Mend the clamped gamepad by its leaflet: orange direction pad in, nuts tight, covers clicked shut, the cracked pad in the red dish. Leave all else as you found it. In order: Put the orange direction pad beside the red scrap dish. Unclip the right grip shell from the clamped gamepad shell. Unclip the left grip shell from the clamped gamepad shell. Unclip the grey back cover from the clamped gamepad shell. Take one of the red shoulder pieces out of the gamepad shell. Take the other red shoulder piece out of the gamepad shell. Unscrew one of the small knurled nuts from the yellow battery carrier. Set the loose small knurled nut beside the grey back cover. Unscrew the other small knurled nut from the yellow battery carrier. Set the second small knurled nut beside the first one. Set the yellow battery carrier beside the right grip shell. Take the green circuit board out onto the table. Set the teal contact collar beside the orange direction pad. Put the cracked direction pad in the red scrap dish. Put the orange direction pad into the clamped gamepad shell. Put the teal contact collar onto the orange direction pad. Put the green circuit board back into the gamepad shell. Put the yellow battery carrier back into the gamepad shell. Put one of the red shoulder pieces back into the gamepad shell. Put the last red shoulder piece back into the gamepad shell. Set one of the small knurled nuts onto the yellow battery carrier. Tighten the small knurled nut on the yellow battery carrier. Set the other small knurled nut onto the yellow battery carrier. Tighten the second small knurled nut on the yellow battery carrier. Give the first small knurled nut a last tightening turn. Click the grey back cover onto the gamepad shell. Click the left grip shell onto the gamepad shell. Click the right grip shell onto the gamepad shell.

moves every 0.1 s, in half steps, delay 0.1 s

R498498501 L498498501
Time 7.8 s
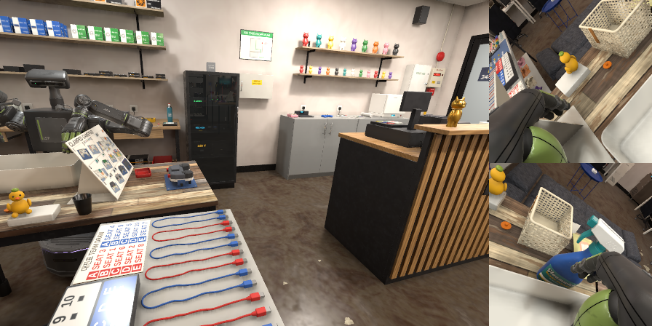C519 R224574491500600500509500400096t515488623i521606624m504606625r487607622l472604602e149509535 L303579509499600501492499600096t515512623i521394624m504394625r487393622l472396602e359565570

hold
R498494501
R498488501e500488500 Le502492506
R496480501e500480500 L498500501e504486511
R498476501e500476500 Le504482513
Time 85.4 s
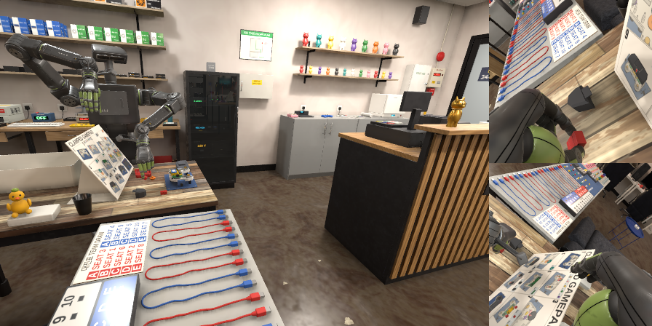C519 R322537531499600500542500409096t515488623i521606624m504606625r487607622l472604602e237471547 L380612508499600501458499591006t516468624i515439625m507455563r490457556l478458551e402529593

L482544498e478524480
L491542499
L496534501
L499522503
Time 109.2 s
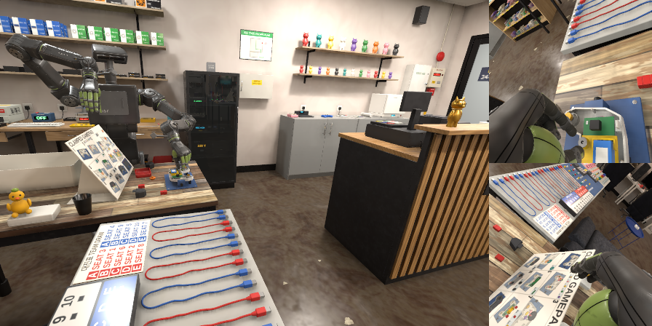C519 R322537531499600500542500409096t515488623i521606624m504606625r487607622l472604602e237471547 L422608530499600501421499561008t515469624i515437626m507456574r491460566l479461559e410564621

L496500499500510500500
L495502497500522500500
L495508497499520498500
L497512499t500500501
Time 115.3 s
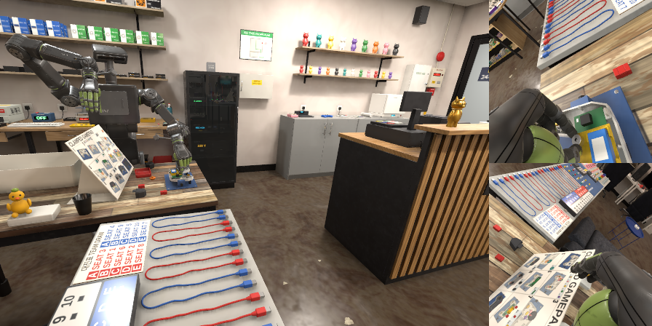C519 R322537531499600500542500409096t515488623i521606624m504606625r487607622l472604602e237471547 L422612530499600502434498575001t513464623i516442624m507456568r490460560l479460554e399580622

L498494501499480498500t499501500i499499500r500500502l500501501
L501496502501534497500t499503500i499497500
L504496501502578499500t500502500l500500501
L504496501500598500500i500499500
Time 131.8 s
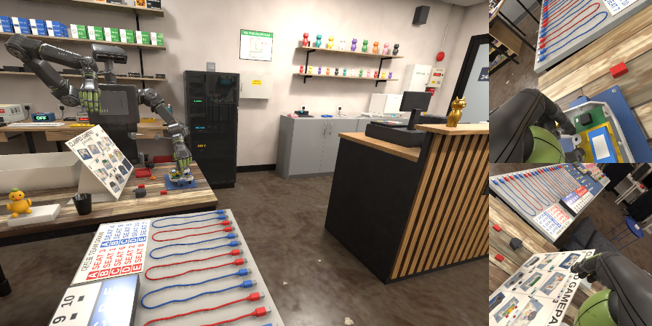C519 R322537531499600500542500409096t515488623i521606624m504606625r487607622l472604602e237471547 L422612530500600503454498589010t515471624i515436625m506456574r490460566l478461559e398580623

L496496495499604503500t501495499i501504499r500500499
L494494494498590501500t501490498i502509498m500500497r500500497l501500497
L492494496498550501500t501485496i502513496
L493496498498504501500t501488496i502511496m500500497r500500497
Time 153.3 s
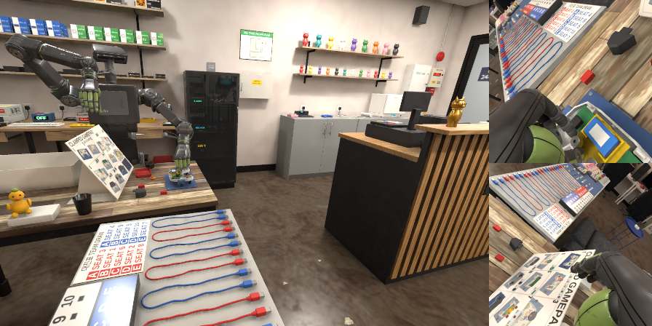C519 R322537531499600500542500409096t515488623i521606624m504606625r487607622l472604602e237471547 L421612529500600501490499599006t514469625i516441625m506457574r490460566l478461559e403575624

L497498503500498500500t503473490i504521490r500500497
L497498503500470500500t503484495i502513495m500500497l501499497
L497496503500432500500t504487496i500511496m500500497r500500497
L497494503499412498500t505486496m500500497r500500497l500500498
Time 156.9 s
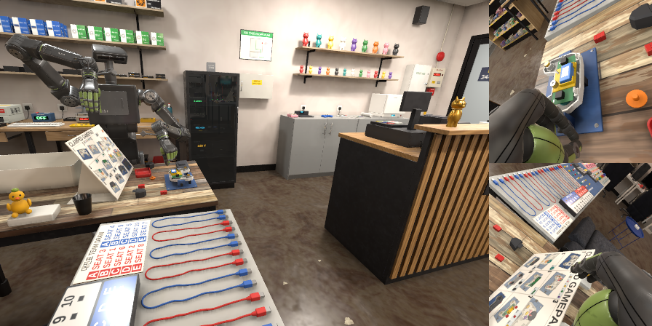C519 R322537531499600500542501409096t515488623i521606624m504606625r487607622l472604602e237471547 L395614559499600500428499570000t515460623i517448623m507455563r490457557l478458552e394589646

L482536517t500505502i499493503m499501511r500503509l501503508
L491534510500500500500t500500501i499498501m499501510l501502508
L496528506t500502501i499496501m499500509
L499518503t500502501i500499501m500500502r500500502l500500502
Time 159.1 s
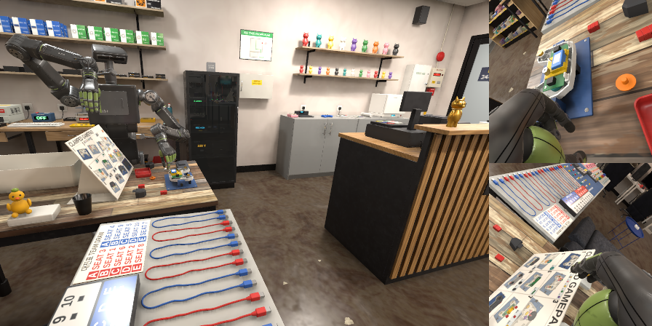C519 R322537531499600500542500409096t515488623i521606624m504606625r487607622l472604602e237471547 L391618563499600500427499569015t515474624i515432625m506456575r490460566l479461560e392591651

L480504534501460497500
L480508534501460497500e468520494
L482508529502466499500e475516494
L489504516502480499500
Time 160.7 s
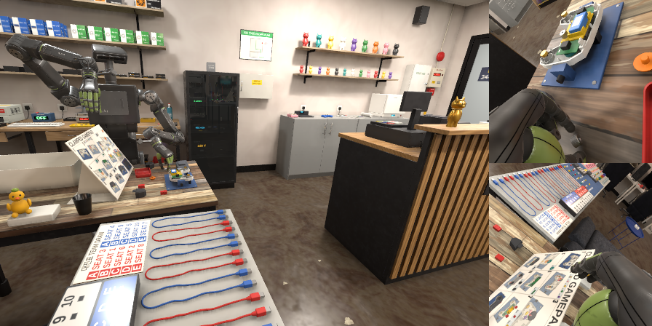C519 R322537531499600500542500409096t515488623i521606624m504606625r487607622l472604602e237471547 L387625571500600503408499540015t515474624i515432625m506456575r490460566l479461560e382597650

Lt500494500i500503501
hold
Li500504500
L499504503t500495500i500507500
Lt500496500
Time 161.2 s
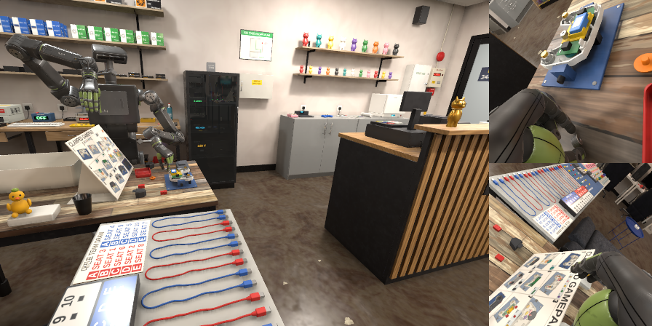C519 R322537531499600500542500409096t515488623i521606624m504606625r487607622l472604602e237471547 L387625571500600503408499539009t515469624i515434626m506457574r490460566l479461560e382597650

Lt500496500i501507500
Lt500496500i501509499
Lt500496500i501510499
Lt500499500i501507499
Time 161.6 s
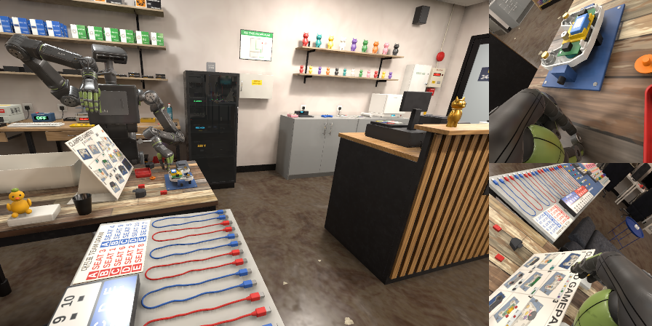C519 R322537531499600500542500409096t515488623i521606624m504606625r487607622l472604602e237471547 L387624571501600502408500539003t515465625i515437627m506457574r490460566l479461560e383597651

Lt501494498i502510497m500500499l500500499
Lt501489496i502514495m500500497r500500497l500500497
Lt502484494i503517493l501500497
Li503516494m500500497r500500497
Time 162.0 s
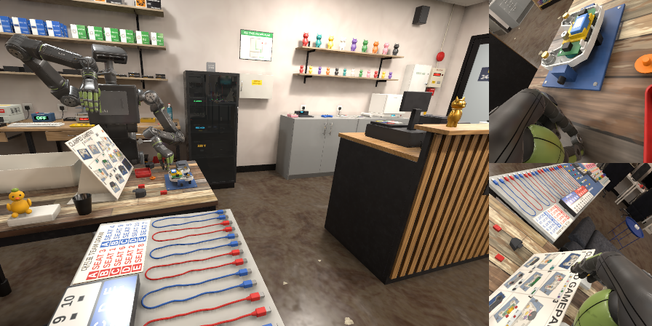C519 R322537531499600500542500409096t515488623i521606624m504606625r487607622l472604602e237471547 L387624571501600502408500539001t515465625i516440626m506456573r490460565l479461559e383597651

Li503517494m500500497r500500497l501499498
Lm500500497r500500497l500500498
L496500501t501486495m500500497r500500497l500500498
L496496501m500500497r500500497l500500498
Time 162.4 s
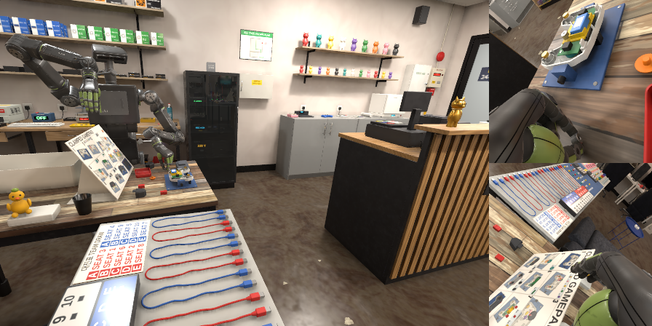C519 R322537531499600500542500409096t515488623i521606624m504606625r487607622l472604602e237471547 L387625571501600502408500539000t515463624i516440626m506456570r490460561l479460555e383597651

L496488501
L499480503m500500497r500499498l500499498
L501482502
Lm500500497r500499498l500499498
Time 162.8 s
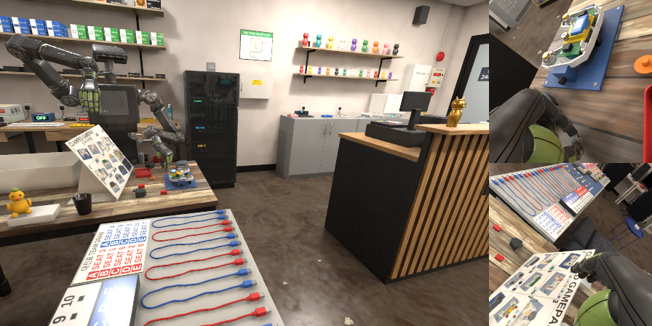C519 R322537531499600500542500409096t515488623i521606624m504606625r487607622l472604602e237471547 L387623571500600503408499540001t515464624i516441626m506456567r491460559l479460553e383597650

L498498501
hold
Lm500499499r499499499l500499499
hold
L498492501500502500500
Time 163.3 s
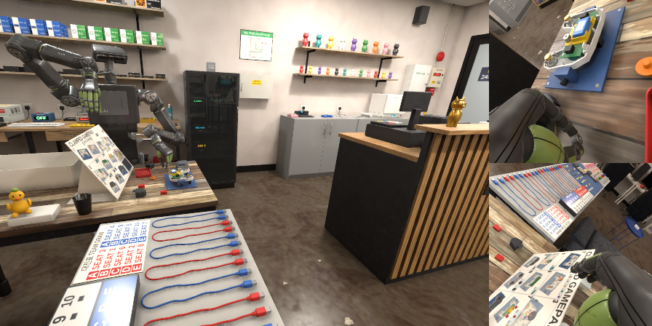C519 R322537531499600500542500409096t515488623i521606624m504606625r487607622l472604602e237471547 L387622571500600503408499540001t515464624i516441626m506455563r490459556l478458551e383597650

L498482501501504497500t502485495r500498500
L499480498503514490500
L498488494506528481500
L497494492510538473500
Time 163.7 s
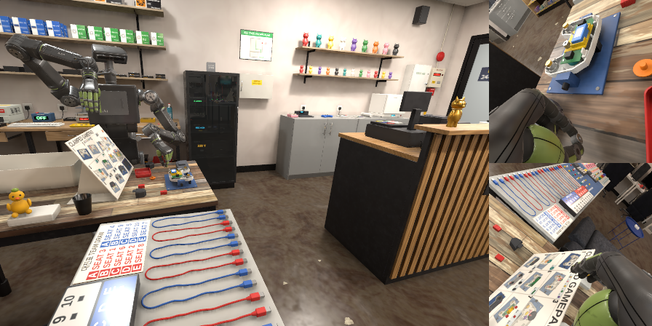C519 R322537531499600500542500409096t515488623i521606624m504606625r487607622l472604602e237471547 L387619571505600505412502547001t515464624i516441626m506455563r490457556l478458551e384596649

L499498492513546470500
L499500492512550468500e540470506
L497502492512550466500
L497502492514550466500
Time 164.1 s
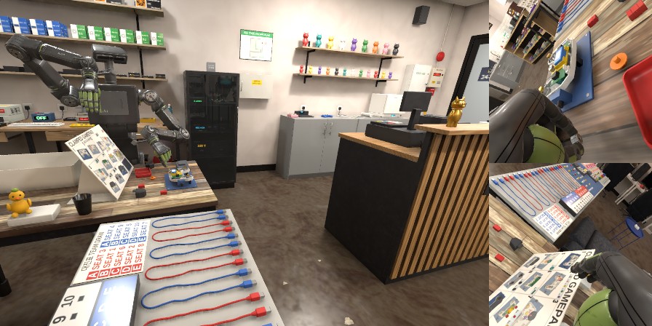C519 R322537531499600500542500409096t515488623i521606624m504606625r487607622l472604602e237471547 L388619569530595508435514575001t515464624i516441626m506455563r490457556l478458551e391591650

L497502492514550468500
L498504494512550468500
L498506494512550468500
L498506494512550468500
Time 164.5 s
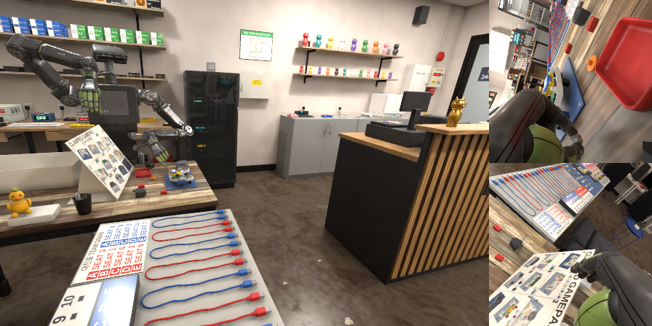C519 R322537531499600500542500409096t515488623i521606624m504606625r487607622l472604602e237471547 L389620567554584502471516594001t515464624i516441626m506455563r490457556l478458551e398586652

L501506496512550466500
L501506497514550466500
L501506496514550468500
L501504496512546473500
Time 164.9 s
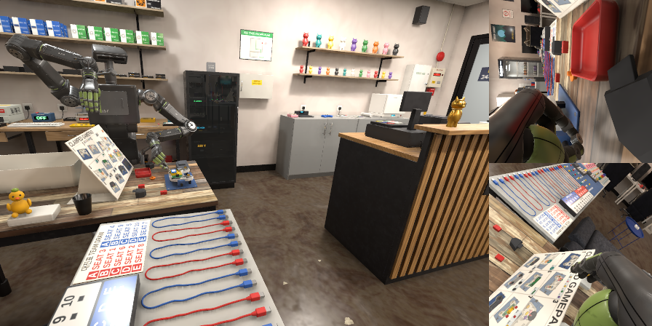C519 R322537531499600500542500409096t515488623i521606624m504606625r487607622l472604602e237471547 L390621565571569486512508599001t515464624i516441626m506455563r490457556l478458551e404579655

L501504497509536476500
L500502500505524484500
hold
L498498501
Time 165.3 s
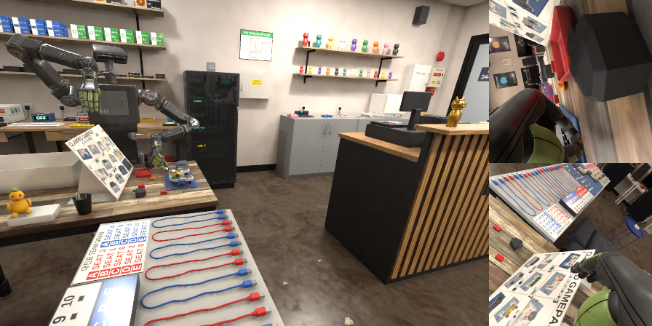C519 R322537531499600500542500409096t515488623i521606624m504606625r487607622l472604602e237471547 L391622564576559472536498593001t515464624i516441626m506455563r490457556l478458551e408573657

L498498501500500500500
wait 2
L498502501
L498508501499500498500e500500494
L498510501
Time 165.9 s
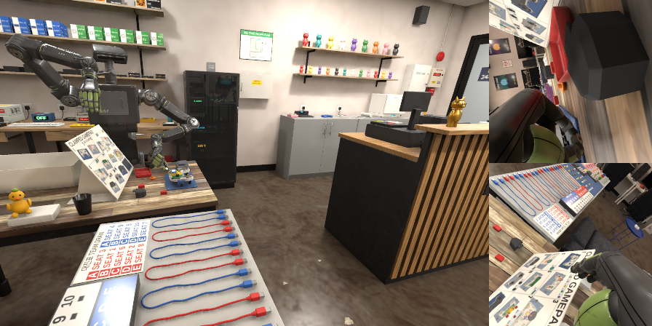C519 R322537531499600500542500409096t515488623i521606624m504606625r487607622l472604602e237471547 L391622564576559472536498593001t515464624i516441626m506455563r490457556l478458551e408573658

L498506501
L498506501
L498504501
L494502502
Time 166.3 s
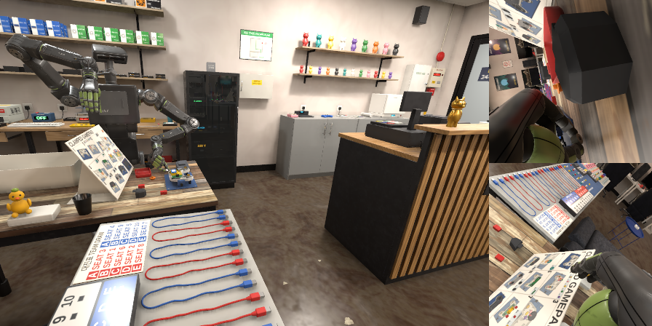C519 R322537531499600500542500409096t515488623i521606624m504606625r487607622l472604602e237471547 L391624563576558472536498593001t515464624i516441626m506455563r490457556l478458551e408573657

L491502503
hold
Lt502488496i502512496
Lt501496499i501504499
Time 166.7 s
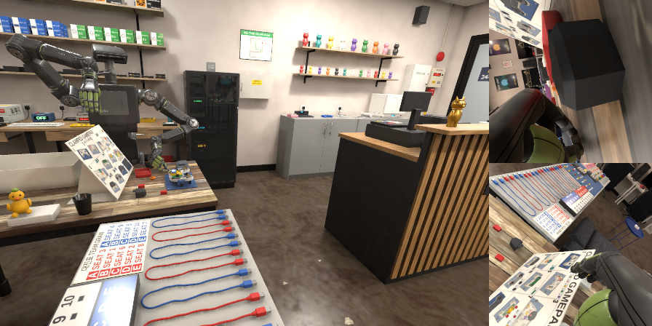C519 R322537531499600500542500409096t515488623i521606624m504606625r487607622l472604602e237471547 L390625564576558472536498593001t515464624i516441626m506455563r490457556l478458551e407574657

Lt500501500i500499500
Lt500503500i499497500
Lt500505500i499495500
Lt500510500i499491499m500502503r500502503l500502504
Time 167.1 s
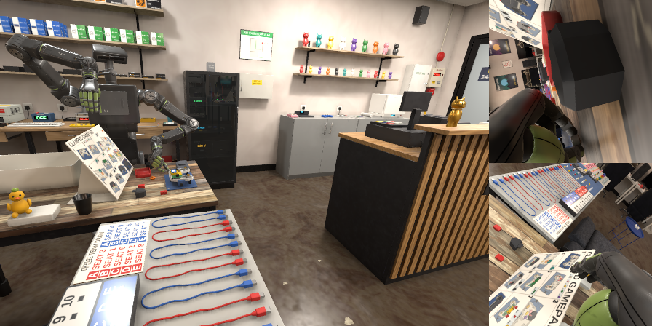C519 R322537531499600500542500409096t515488623i521606624m504606625r487607622l472604602e237471547 L390625564576558472536498593005t515466624i515438626m506455563r490457556l478458551e407574657

Lt500508500i500493499m500501504r500503504l500501503
Lt500505500i500496499m500501508r500502507l501502506
Li500499500l500501503
Li500501500m500500503r500500504l500500503
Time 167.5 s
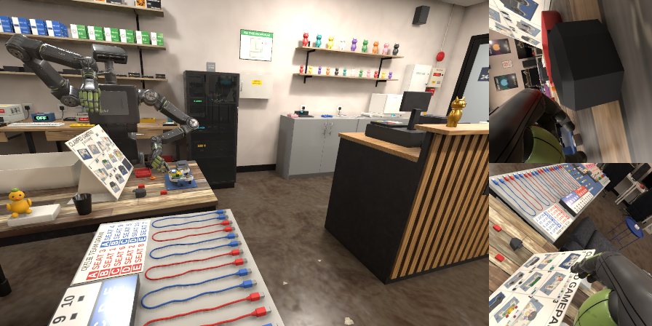C519 R322537531499600500542500409096t515488623i521606624m504606625r487607622l472604602e237471547 L390625564576558472536498593016t515475624i515431625m506457569r490460562l478460555e407574657

L498496501m500500502r500500502l500500502
L499488503m500500502r500500502
L499480503r500500502
L498472501m500500502l501500501
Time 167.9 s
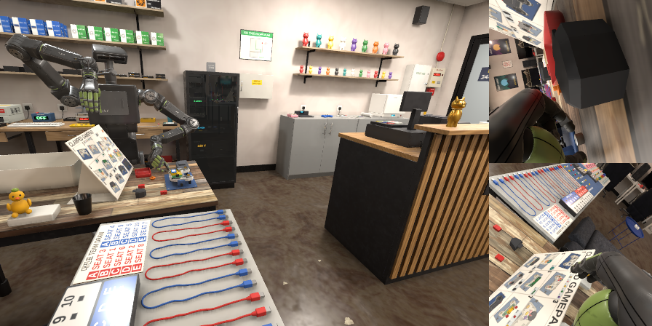C519 R322537531499600500542500409096t515488623i521606624m504606625r487607622l472604602e237471547 L390624564576558472536498593016t515475624i515431625m507457572r490460565l478460558e407574657

L498468501
L498478501l500500501
Ll500501501
hold
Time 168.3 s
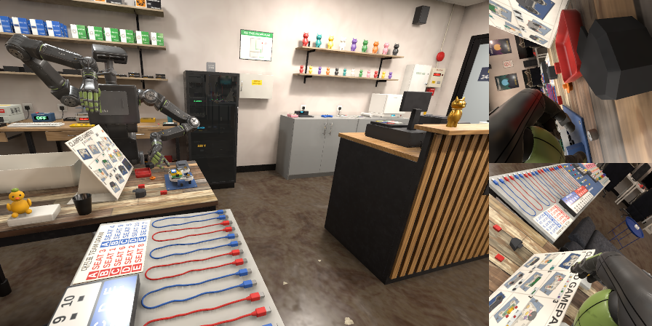C519 R322537531499600500542500409096t515488623i521606624m504606625r487607622l472604602e237471547 L390619564576558472536498593016t515475624i515431625m507457574r490460566l479461559e408572657

hold
L500484500500498500500
L503472497501498504500t500496500i500504500
L513470487503496514500t500495499i500504499r500500499
L523474475506492523500t500497500i500503500r499500500
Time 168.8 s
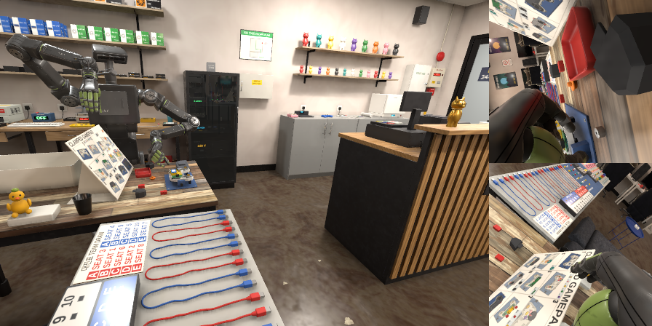C519 R322537531499600500542500409096t515488623i521606624m504606625r487607622l472604602e237471547 L391616563575560473535498594013t515473624i515433625m507457574r490460566l479461560e409571657

L538476462510488535500t500496499i500504499r500500499
L550476454510486543500t500500501i500500501r500500501
L556476447510484549500t500496499i500503499r500500499
L558478447512484553500t500501500i500499500r500500501
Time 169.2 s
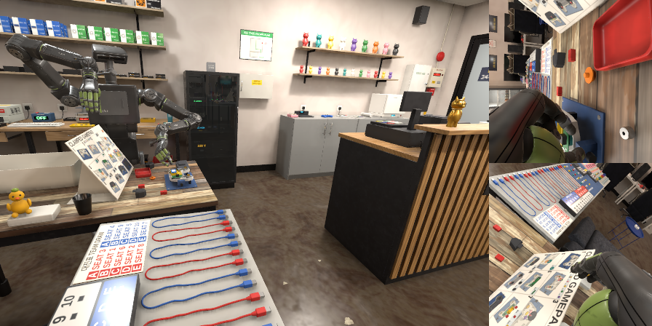C519 R322537531499600500542500409096t515488623i521606624m504606625r487607622l472604602e237471547 L400612555558580484526501597009t515470624i515436625m507457574r490460566l479461560e413565653

L557476445510482554500
L556476447510482554500
L553480450510484549500
L546484455508486544500
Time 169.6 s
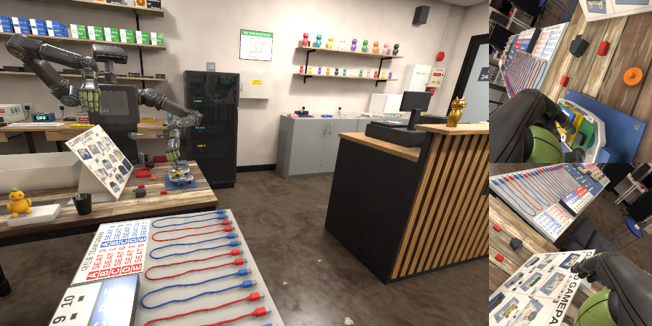C519 R322537531499600500542500409096t515488623i521606624m504606625r487607622l472604602e237471547 L412608544523597496512501599009t515470624i516436625m507457574r490460567l479461560e416559645

L533494468507490533500
L521502480505494521500
L508504491502496512500
hold
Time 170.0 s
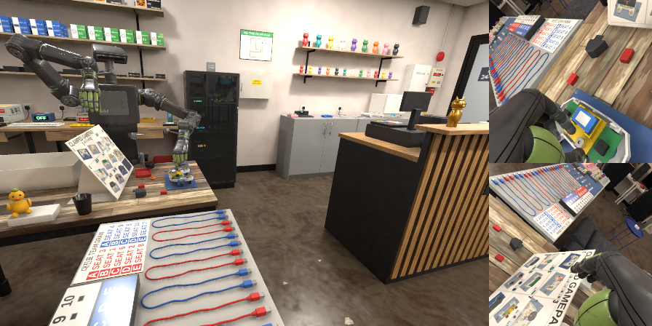C519 R322537531499600500542500409096t515488623i521606624m504606625r487607622l472604602e237471547 L418607537501600501505499600010t515471624i516436625m507457574r490460567l479461560e415559636

hold
hold
L501502502t500501500i499499500r500500499
L504506501t501493499i501506499l500499499
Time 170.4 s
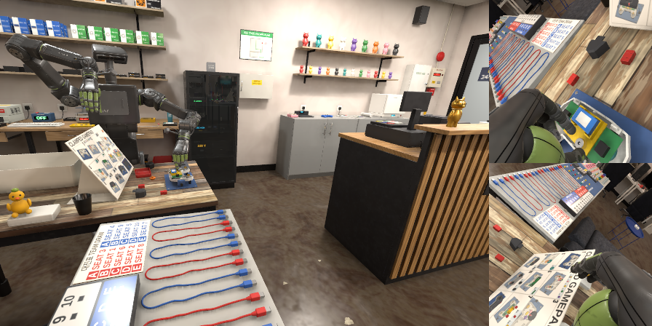C519 R322537531499600500542500409096t515488623i521606624m504606625r487607622l472604602e237471547 L418607537500600501505499600010t515471624i516436625m507457574r490460567l479461560e415560635

L503512501t500500501i500501501l500499500
L498516501t501489497i501510497m500500499r500500499l500500499
L496514501t500503501i499498501m500500501r500500501l500500501
L496508501
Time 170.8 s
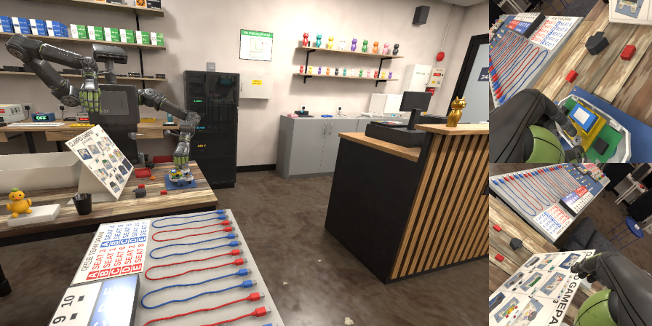C519 R322537531499600500542500409096t515488623i521606624m504606625r487607622l472604602e237471547 L418611537500600501504499600002t515465623i516440624m507457573r490460565l478461559e415561635

Li499495501r500500501
hold
hold
L498500501t500494500i501503501
L498500501500498500500i500503501
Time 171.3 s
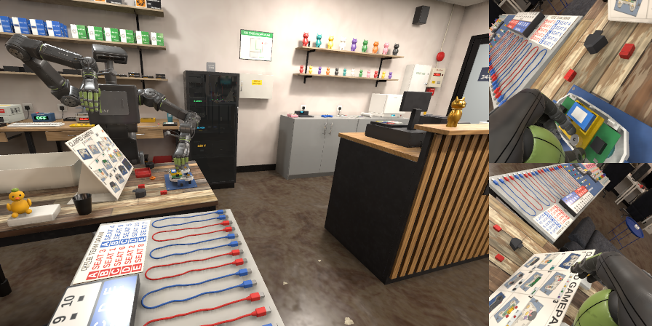C519 R322537531499600500542500409096t515488623i521606624m504606625r487607622l472604602e237471547 L418612537500600501504499600009t515470625i515437625m507457575r490460567l478461560e415561635

L498500501500486500500i501504501
L498502501500474500500t500496499i500505499m500500499r500500499
L499502503502468499500t501485495i502514495m500500497r500500497l501500498
L499502503502466499500t503476490i504521490
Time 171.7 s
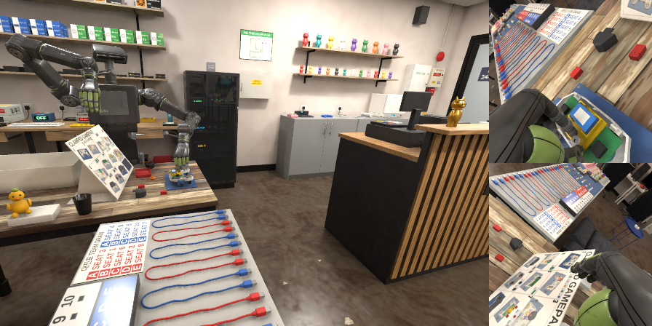C519 R322537531499600500542500409096t515488623i521606624m504606625r487607622l472604602e237471547 L418611537500600500492500600003t515466625i516441626m507457574r490460566l478461560e414561636

L499500503500466500500t503480492i503518492m500500497r500500497l501500497e500502500
L497500503500468500500t503479492i502519492m500500497r500500497l501500497
L496500501500468500500t505472488i502526488m500500497r500500497
L499498503502468499500t507467485i506530485m500500497r500500497l501500498
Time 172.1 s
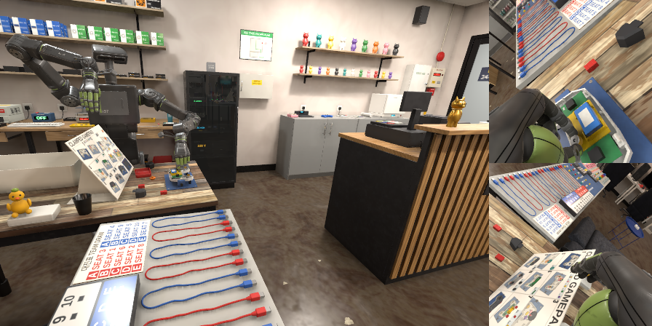C519 R322537531499600500542501409096t515488623i521606624m504606625r487607622l472604602e237471547 L418612537499600500468499595000t513464624i516442625m507457570r490460562l479461556e414562636

L499498503502468499500m500500497r500500497l500500498
L499500503499466498500t506470486i505528486m500500497l500500498
L498500501499466498500t505473488i505525489m500500497r500499497l500500498
L498498501500470500500t504480493i503518493
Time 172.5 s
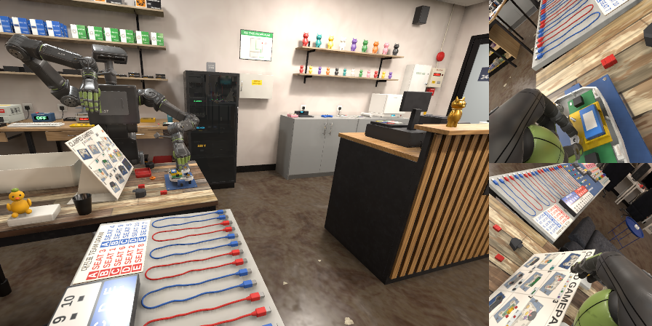C519 R322537531499600500542500409096t515488623i521606624m504606625r487607622l472604602e237471547 L418612537500600500446499584000t514464624i517442625m507457567r490460559l479460554e413565634

L498498501500482500500t501493498i500506498m500500501r500500501l501500500
Lt500501500i500499500l500500501
Lt500503500i500497500
L499498503502500499500t500503500i499496500l500500501
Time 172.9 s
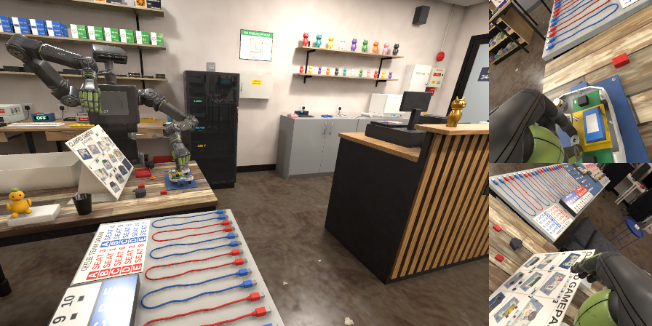C519 R322537531499600500542500409096t515488623i521606624m504606625r487607622l472604602e237471547 L418612537499600500437499577003t514466625i516440625m507457567r491460559l479460554e412566632

hold
Lt500503500
L496498501i500498500
L498498501500506500500t500504500
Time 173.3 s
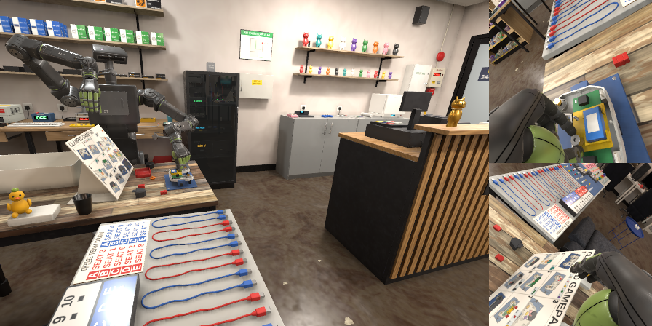C519 R322537531499600500542500409096t515488623i521606624m504606625r487607622l472604602e237471547 L418612537500600501436499577005t514467624i515438625m507456567r491460560l479461554e412566632

L503500501500540500500i500498500
L508500504500574500500t500504500
L503500503500586500500t499503500i500498500e520464521
L494500500500584500500t499500500
